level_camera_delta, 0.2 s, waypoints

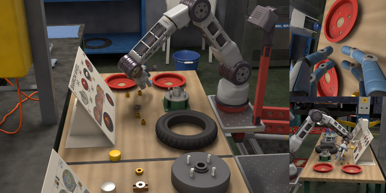R -2 794 1708, 28 61 74, 26 70 -67, 16, tips 18 -17 146, 18 15 146, -18 15 146, -18 -15 146. Base. Camera 866, 0 46 89, 100 1 0

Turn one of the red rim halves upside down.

R519501510503530519503t500499501i500502501m500503501r500498501 B500500500
